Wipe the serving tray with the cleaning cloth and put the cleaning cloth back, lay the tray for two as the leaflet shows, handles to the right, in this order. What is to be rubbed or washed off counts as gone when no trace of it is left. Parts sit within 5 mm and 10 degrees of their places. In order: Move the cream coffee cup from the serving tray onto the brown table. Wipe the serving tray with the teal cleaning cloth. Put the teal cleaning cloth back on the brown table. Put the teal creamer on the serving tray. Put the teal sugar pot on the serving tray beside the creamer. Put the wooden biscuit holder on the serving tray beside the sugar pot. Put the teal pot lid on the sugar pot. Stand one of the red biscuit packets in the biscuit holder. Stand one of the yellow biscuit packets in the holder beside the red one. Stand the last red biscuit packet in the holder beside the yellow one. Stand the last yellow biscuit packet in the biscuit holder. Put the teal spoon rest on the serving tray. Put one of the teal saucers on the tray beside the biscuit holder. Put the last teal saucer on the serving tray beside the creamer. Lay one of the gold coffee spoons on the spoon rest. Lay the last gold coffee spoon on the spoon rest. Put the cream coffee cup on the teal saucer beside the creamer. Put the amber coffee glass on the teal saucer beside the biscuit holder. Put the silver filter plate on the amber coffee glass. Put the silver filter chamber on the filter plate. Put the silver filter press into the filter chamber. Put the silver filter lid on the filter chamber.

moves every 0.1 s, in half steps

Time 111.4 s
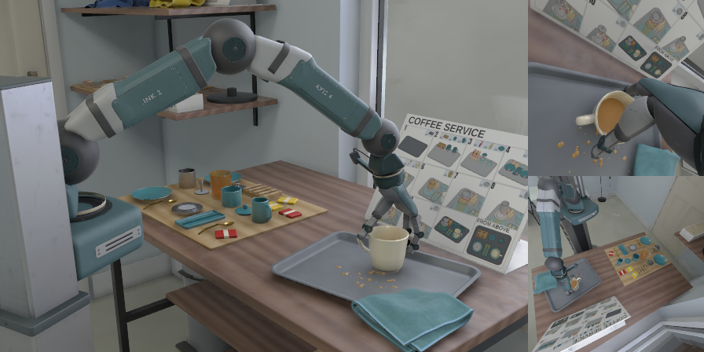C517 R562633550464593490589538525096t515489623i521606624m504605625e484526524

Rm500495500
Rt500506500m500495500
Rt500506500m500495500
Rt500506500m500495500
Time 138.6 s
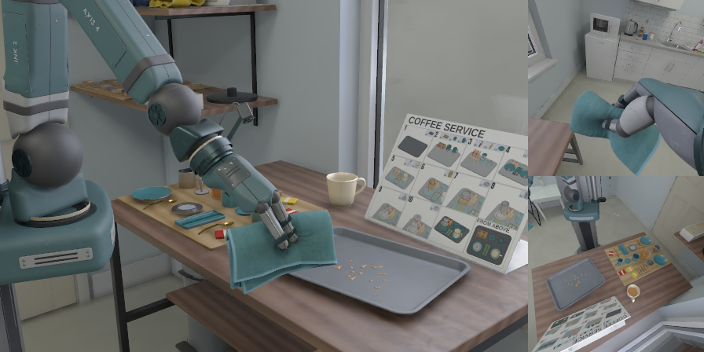C517 R503585443547586519537500407009t517529625i522552626m504553624e411483496

R500500497m501492496 B487501424
B487501427
R499500499 B489501435
B490501444
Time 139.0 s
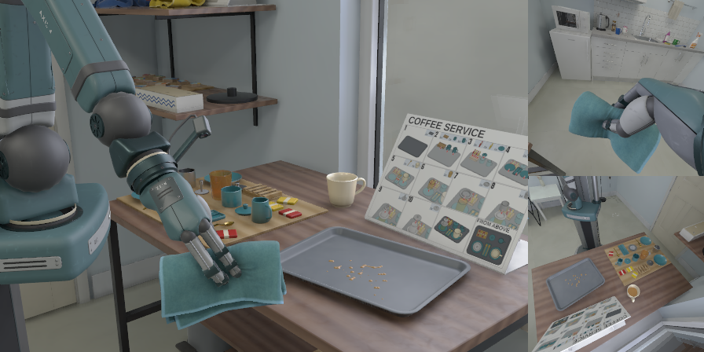C517 R487585422549586510519500402009t517529625i522552626m504554624e405483490

B492501456
B495501468
R500498500 B498501482
hold
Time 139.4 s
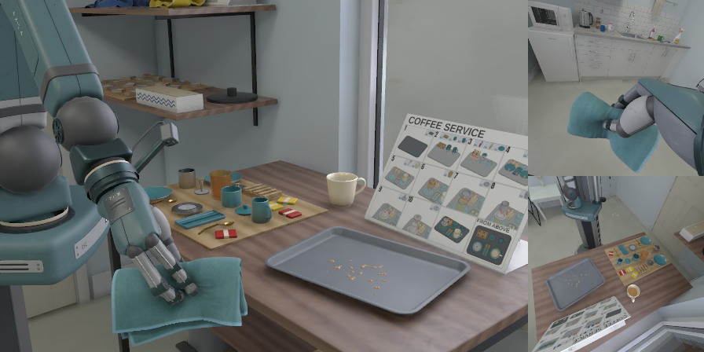C517 R475585410550586504508500400009t516529625i522552626m505554624e402483489

R501500501
hold
hold
R499500499
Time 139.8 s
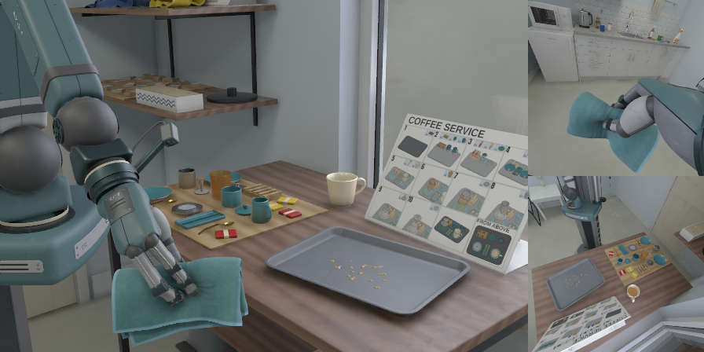C517 R475585410550586504508500400009t516529625i522552626m505554624e402483489

hold
hold
hold
R514500526499492501500
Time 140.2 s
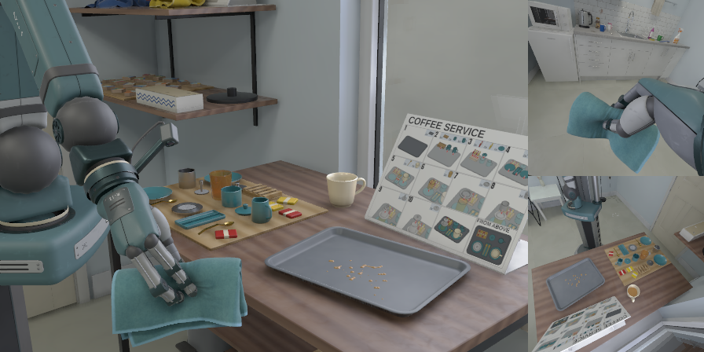C517 R475585410550586504507500400009t516529625i522552626m505554624e402483489

R530500556499482504500
R544498579497474506500
R551500592497468506500
R556500599497466506500
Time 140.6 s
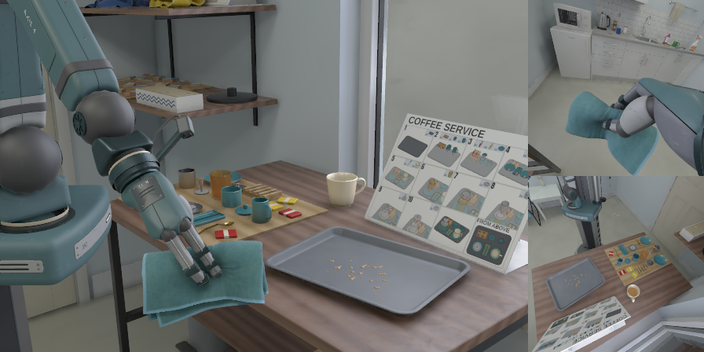C517 R482585424546588511524499403009t517529625i522552626m505554624e400483492

R557498600497464506500
R559498604499464504500
R560500605499464504500
R560500605499464504500
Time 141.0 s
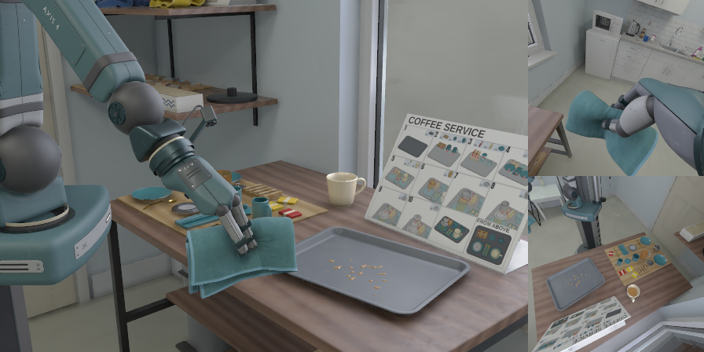C517 R493585444539590520547499412009t518529625i522552626m505553624e399483493

R559498607497462506500
R560498608496462504500
R559500610496462504500
R559500610497464503500
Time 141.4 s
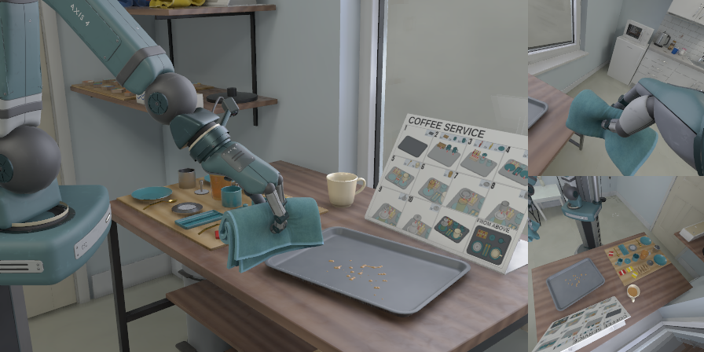C517 R504585464529592526569499427009t519529625i522552626m505553624e402483492

R559498610497464503500
R558498608497466503500
R558500611496466504500
R558500611496468504500
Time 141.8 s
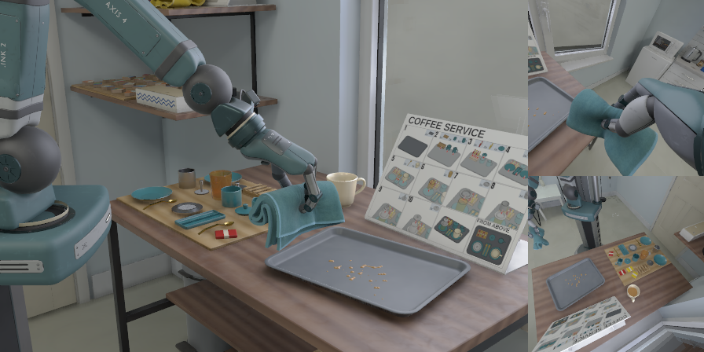C517 R515585485519594529584499446008t520529625i522552626m505553624e410484492

R556500610496468502500
R555500611496470502500
R555500611496470502500
R555500611496472502500
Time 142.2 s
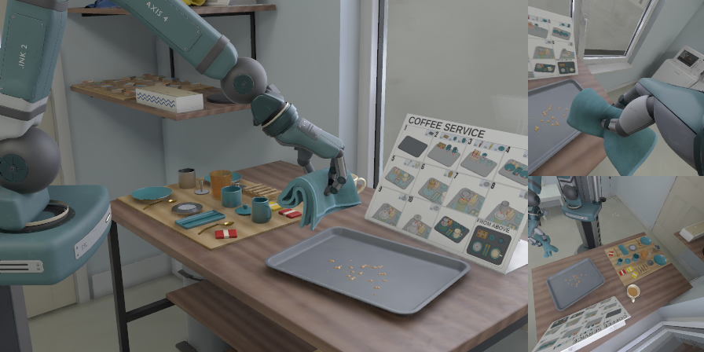C517 R526585505511595529594499465008t520529625i522552626m505552624e420486495

R553502610496472502500
R552512609496474502500
R552524603496476502500
R541542585496480502500
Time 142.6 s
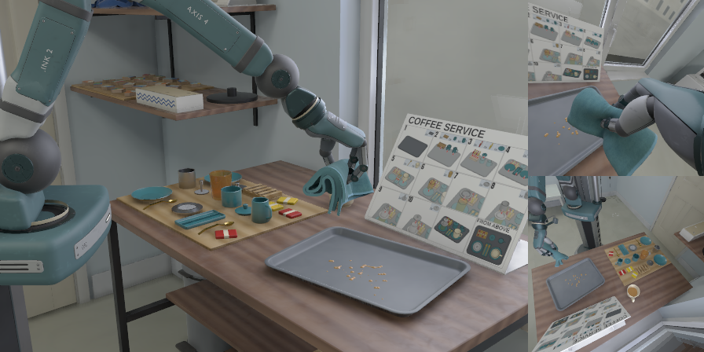C517 R537588526504596527599500483008t521529625i522552626m505552624e433490500

R528552561497486500500
R514542535
R503524517
R499510507
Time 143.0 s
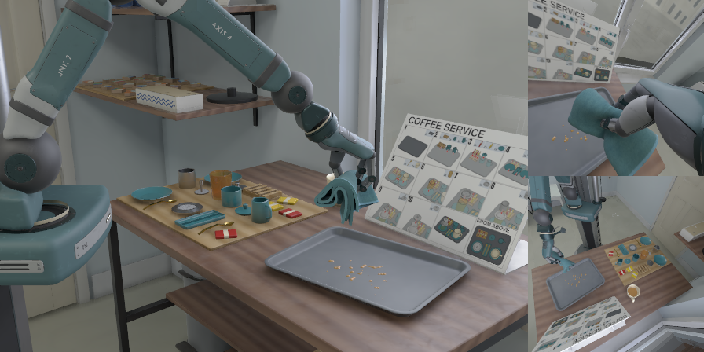C517 R541596534502597526599500489008t521529625i522552626m505552623e441495504

R499506504
R500502503500498500500
hold
R499500501
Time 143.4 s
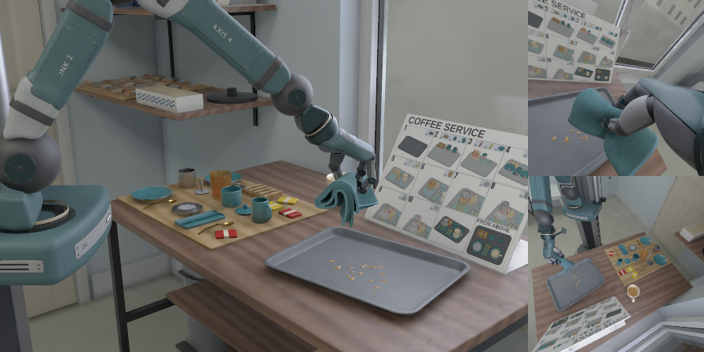C517 R541597534502597526599500490008t521529625i522552626m505552623e441495504

hold
hold
hold
hold
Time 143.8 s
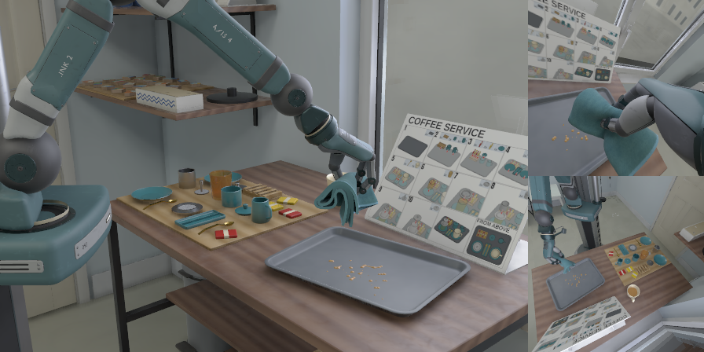C517 R541597534503597526599500490008t521529625i522552626m505552623e441495504

hold
R497500503
R496498502
hold
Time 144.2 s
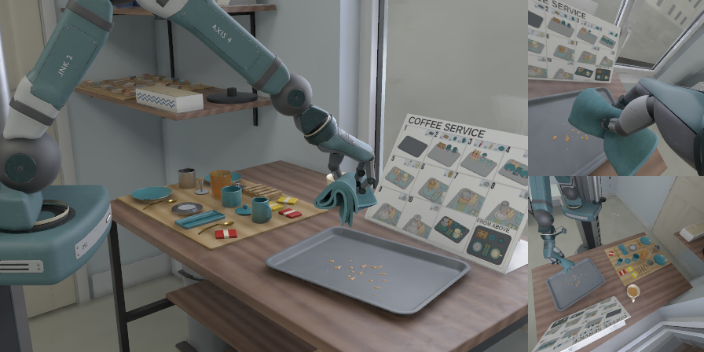C517 R541597534503597526599500490008t521529625i522552626m505552623e441495504

hold
hold
hold
hold
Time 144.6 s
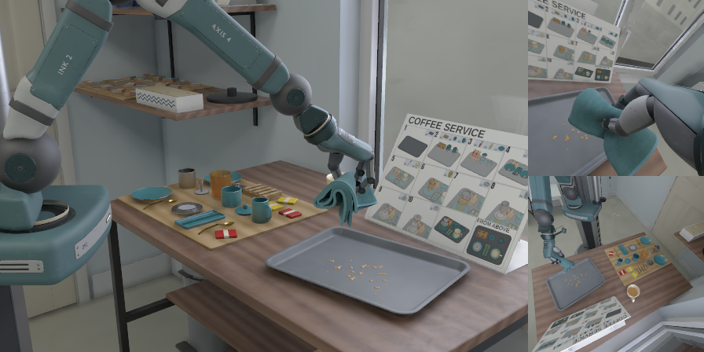C517 R541596534503597526599500490008t521529625i522552626m505552623e441495504

R491494522500494500500
R483492542500490500500
R479520554500488500500
R481558553500490500500
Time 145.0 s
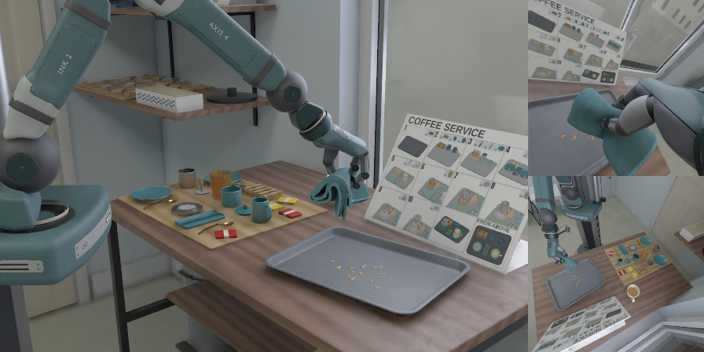C517 R538597540502597526600500495008t521529625i522552626m505552623e440495506

R486588539501492501500
R492598520
R495602509
R497604506
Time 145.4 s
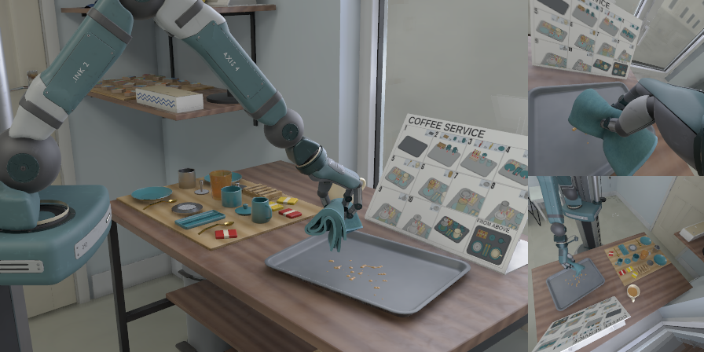C517 R536614545500597526600500498008t521529625i522552626m505552623e450502510

R499600504
R499594501
R500574500
R500554500
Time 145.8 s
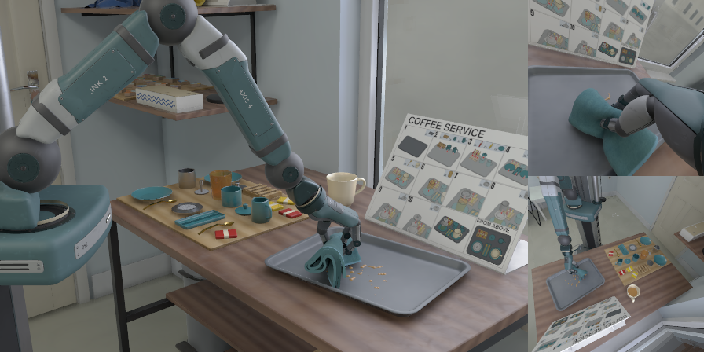C517 R536636546500597526600501498008t521529625i522552626m505552623e460513514

R499538501
R497532500
R500520500
R500508500
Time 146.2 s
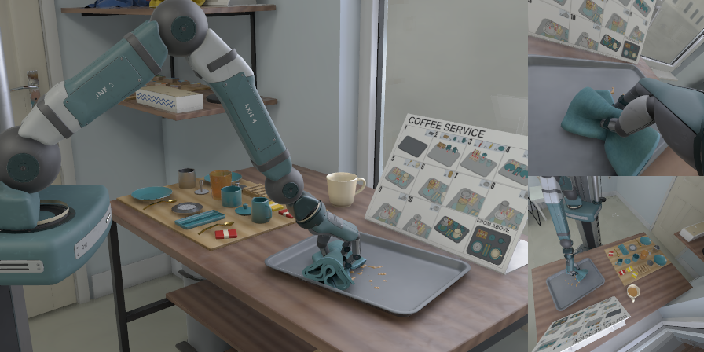C517 R536642546500597526600500498008t522529625i522552626m505551623e463517515

R499502501500498500500
hold
R499504504
R500504527500494500500
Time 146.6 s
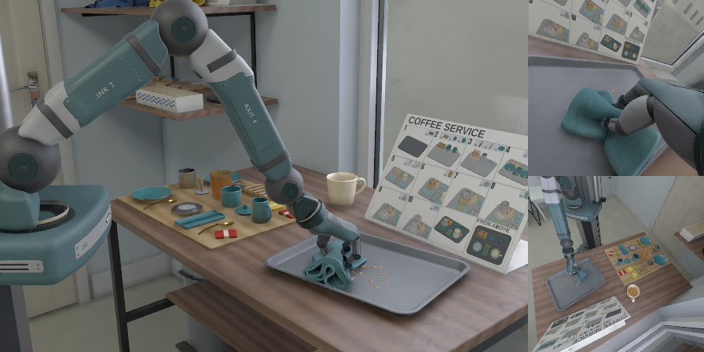C517 R536642546500597526600500498008t522529625i522552626m505551623e463517515

R500502552500490500500
R500502568500488500500
R501504572500486500500
R515502563500490500500
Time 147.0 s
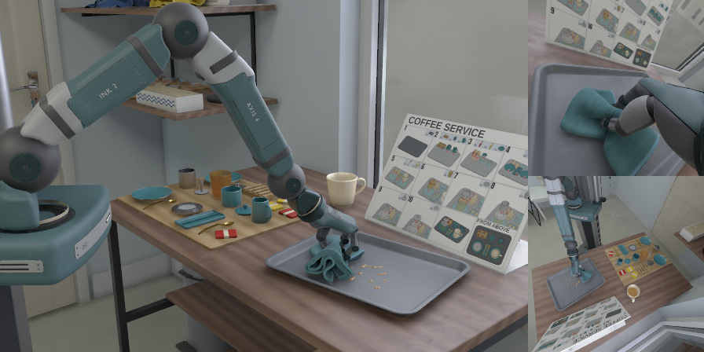C517 R536642556499597526600500504008t522529625i522552626m505551623e463519520

R531502548500494500500
R534504513500500500500
R530502476500506500500
R514502447500510500500
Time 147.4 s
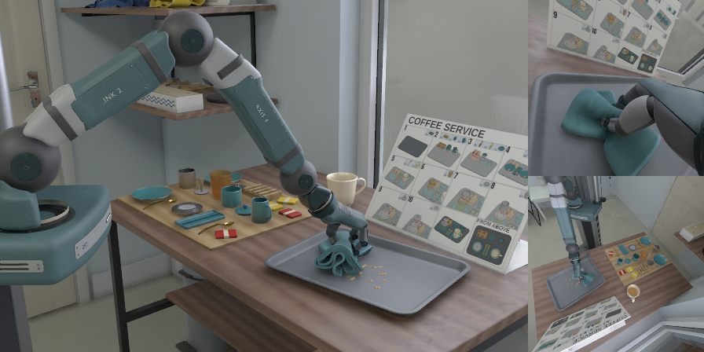C517 R543642561499597526600500506008t522529625i522552626m505551623e465523521

R499502434500510500500
R490502428500512500500
R492502427500512500500
R499504428499512501500
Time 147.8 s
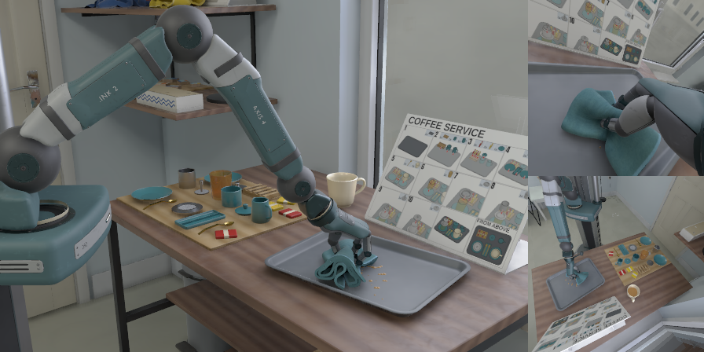C517 R542642547501596526600499497008t522529625i522552626m505551623e465520515

R506504426499512501500
R514502426499514501500
R519502430500512500500
R524502448500510500500
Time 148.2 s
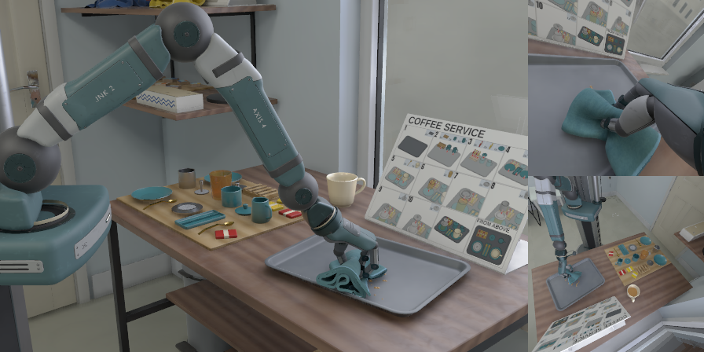C517 R544642533503597526599500488008t521529625i522552626m505552623e466519509

R525502474
R522502515500498500500
R517504546500490500500
R514504565499488501500
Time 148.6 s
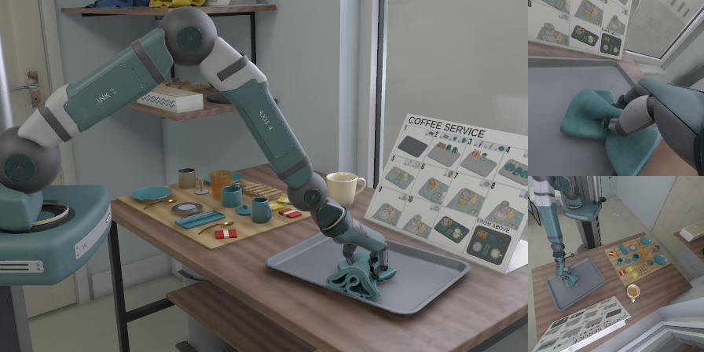C517 R549642534503597526599500489008t521529625i522552626m505552623e468521509

R512502572500488500500
R514502573500488500500
R514504573500488500500
R515502574500488500500
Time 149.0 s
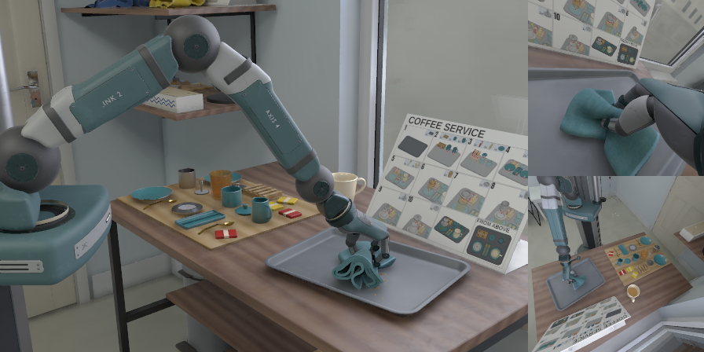C517 R552642548501597526600500497008t521529625i522552626m505552623e468525516

R517502573500488500500
R517502573500490500500
R521504569500490500500
R531502543
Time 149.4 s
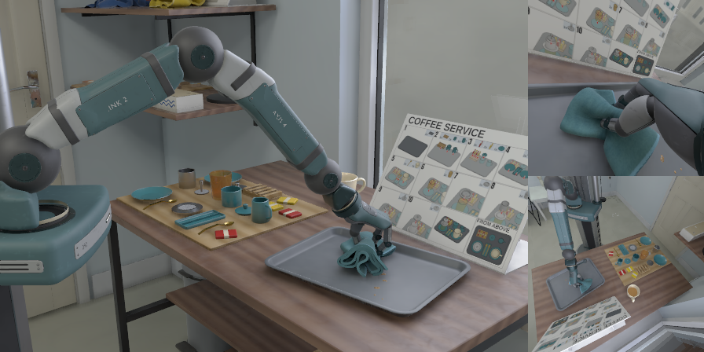C517 R556642562499597526600500504008t522529625i522552626m505551623e469530521

R540502510500500500500
R526502472503506500500
R504502446501510499500
R491502431500510500500
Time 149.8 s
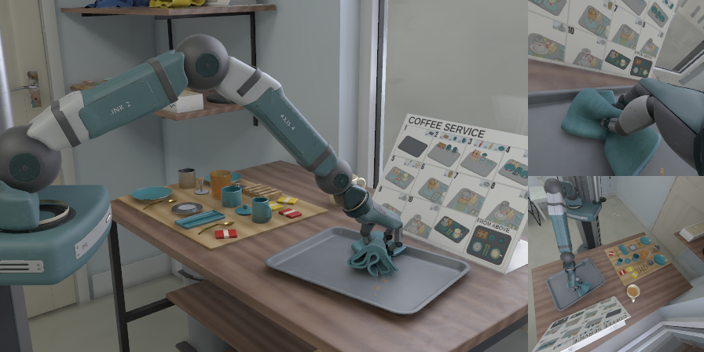C517 R561642560500597526600500502008t522529625i522552626m505551623e471532520

R488502428500510500500
R488504428500510500500
R488502428499510501500
R489502424499510501500
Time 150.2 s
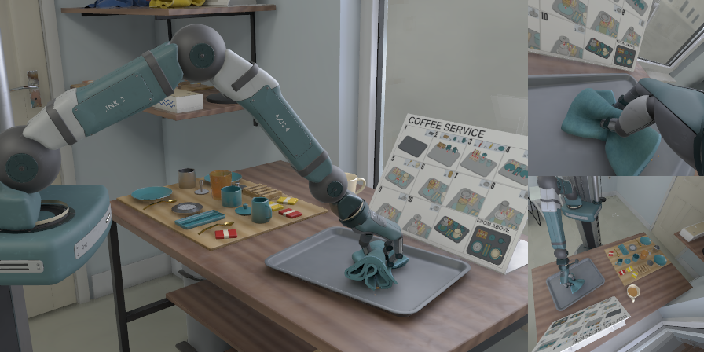C517 R558642544502597526600500493008t521529625i522552626m505551623e471527514

R490504425499512501500
R492504424500512500500
R493502425500512500500
R493502425499512501500
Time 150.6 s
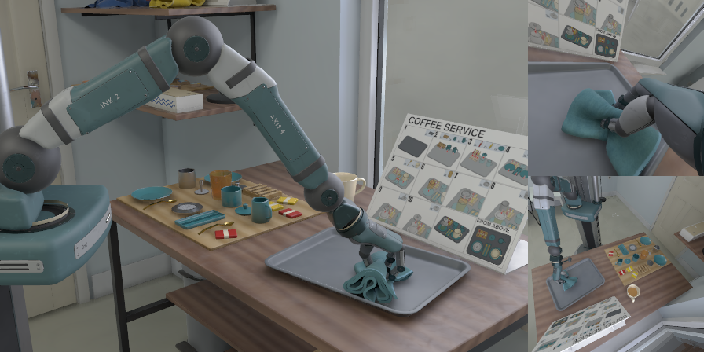C517 R556642530505596526599499485008t521529625i522552626m505552623e470524507

R493504425499512501500
R495502429499512501500
R495502441500510500500
R496502463
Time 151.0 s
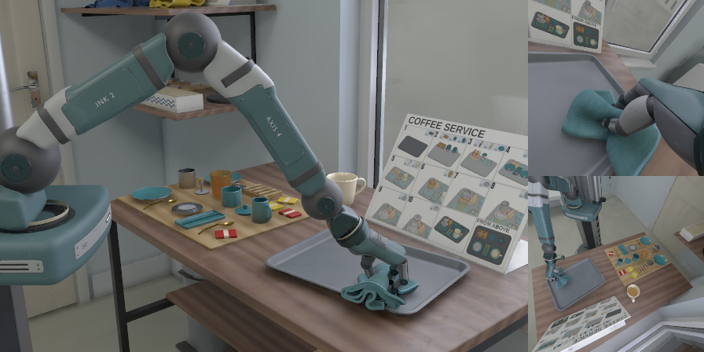C517 R555642518506597525597500478008t520529625i522552626m505552623e470522501

R498504482
hold
hold
hold
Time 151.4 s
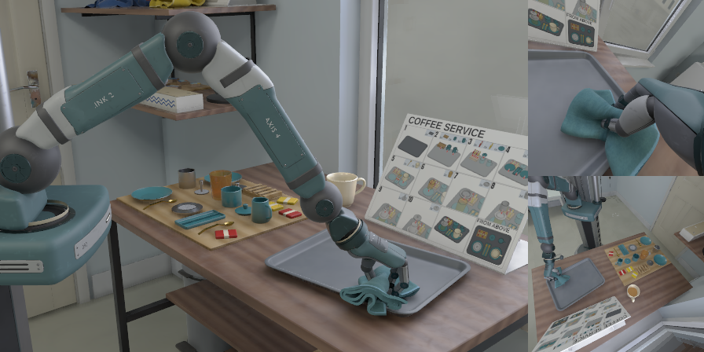C517 R555642515507597525597499476008t520529625i522552626m505552623e470522500

hold
R488502522500496503500
R475502545500490503500
R467502559500488500500
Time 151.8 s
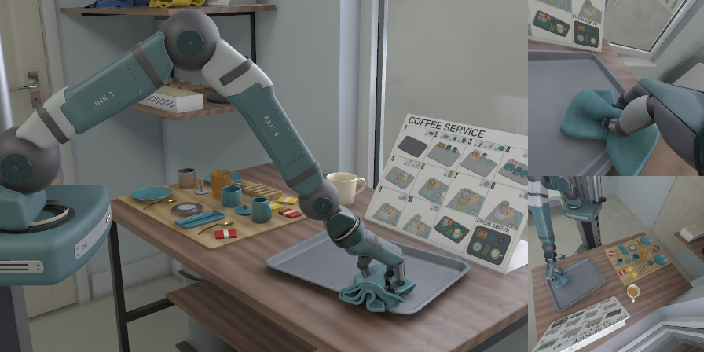C517 R553642519505597525598500479008t520529625i522552626m505552623e469521502

R464502562500488500500
R464502565500488500500
R463502566500486500500
R464502568500486500500
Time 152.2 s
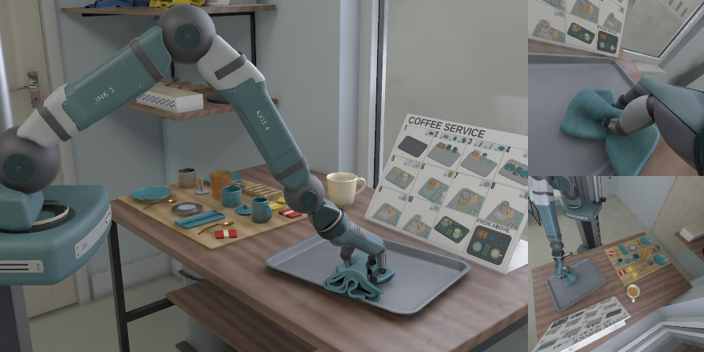C517 R547642530504597526599500486008t521529625i522552626m505552623e467519508

R465502566501486501500
R464502568501486501500
R461502568501486501500
R461500568500486500500
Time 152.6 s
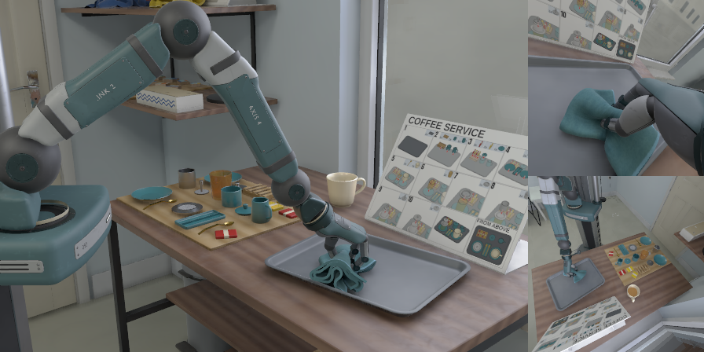C517 R539642544501597526600500497008t521529625i522552626m505552623e464518514

R463500566499484501500
R464502568499484501500
R463500569501486501500
R463500569501486501500
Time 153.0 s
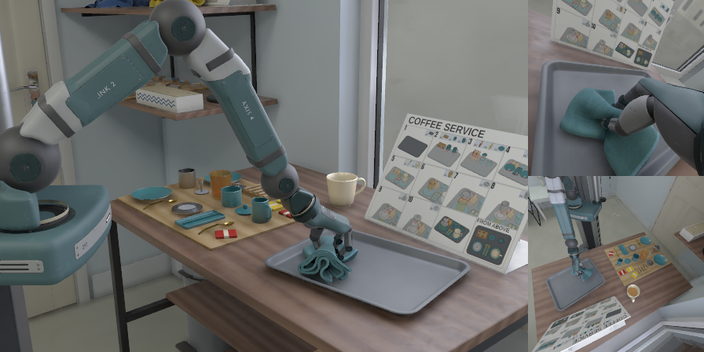C517 R532642557498597526600500507008t522529625i522552626m505552623e461517520

R463500566500486500500
R463500564500486500500
R461500562500486500500
R459500555500488500500
